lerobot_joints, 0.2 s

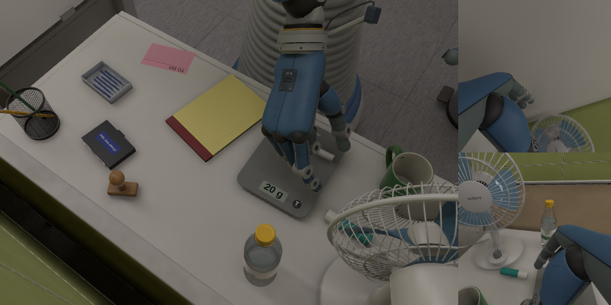R joints 98 29 42 113 24 65 -5, 704 -176 102, 37 39 -84, 69 -73 -4, 51, tips 27 21 198, 27 127 200, 11 70 119, -18 65 106. L joints 105 7 19 115 -13 89 81, 725 68 288, 64 -77 4, -76 -61 23, 154, tips 26 17 196, 37 -167 199, 7 -168 200, -22 -169 194. Torso joints 337. Camera 1070 -413 826, -50 6 -86, 17 99 -3
{"right_j1.pos": 97.7, "right_j2.pos": 29.4, "right_j3.pos": 42.0, "right_j4.pos": 112.7, "right_j5.pos": 24.5, "right_j6.pos": 65.0, "right_j7.pos": -4.8, "right_grip.pos": 33, "right_thumb_x.pos": 26.7, "right_thumb_y.pos": 21.0, "right_thumb_z.pos": 198.2, "right_index_x.pos": 26.7, "right_index_y.pos": 126.5, "right_index_z.pos": 200.1, "right_middle_x.pos": 10.9, "right_middle_y.pos": 69.9, "right_middle_z.pos": 119.2, "right_ring_x.pos": -18.2, "right_ring_y.pos": 64.7, "right_ring_z.pos": 106.4, "left_j1.pos": 105.4, "left_j2.pos": 6.7, "left_j3.pos": 18.5, "left_j4.pos": 115.5, "left_j5.pos": -12.9, "left_j6.pos": 88.6, "left_j7.pos": 80.7, "left_grip.pos": 100, "left_thumb_x.pos": 26.4, "left_thumb_y.pos": 17.3, "left_thumb_z.pos": 196.4, "left_index_x.pos": 37.1, "left_index_y.pos": -167.0, "left_index_z.pos": 198.5, "left_middle_x.pos": 7.0, "left_middle_y.pos": -167.6, "left_middle_z.pos": 199.6, "left_ring_x.pos": -22.1, "left_ring_y.pos": -168.6, "left_ring_z.pos": 193.6, "t1.pos": 337.1}

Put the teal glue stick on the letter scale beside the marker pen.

{"right_j1.pos": 98.0, "right_j2.pos": 27.8, "right_j3.pos": 42.5, "right_j4.pos": 109.1, "right_j5.pos": 26.7, "right_j6.pos": 62.6, "right_j7.pos": -6.4, "right_grip.pos": 25, "right_thumb_x.pos": 26.7, "right_thumb_y.pos": 29.9, "right_thumb_z.pos": 198.2, "right_index_x.pos": 27.2, "right_index_y.pos": 114.6, "right_index_z.pos": 200.1, "right_middle_x.pos": 10.9, "right_middle_y.pos": 69.5, "right_middle_z.pos": 118.7, "right_ring_x.pos": -18.2, "right_ring_y.pos": 64.6, "right_ring_z.pos": 106.6, "left_j1.pos": 105.4, "left_j2.pos": 6.8, "left_j3.pos": 18.5, "left_j4.pos": 115.5, "left_j5.pos": -12.9, "left_j6.pos": 88.6, "left_j7.pos": 80.7, "left_grip.pos": 100, "left_thumb_x.pos": 26.4, "left_thumb_y.pos": 17.3, "left_thumb_z.pos": 196.4, "left_index_x.pos": 37.1, "left_index_y.pos": -167.0, "left_index_z.pos": 198.5, "left_middle_x.pos": 7.0, "left_middle_y.pos": -167.6, "left_middle_z.pos": 199.6, "left_ring_x.pos": -22.1, "left_ring_y.pos": -168.6, "left_ring_z.pos": 193.6, "t1.pos": 336.9}
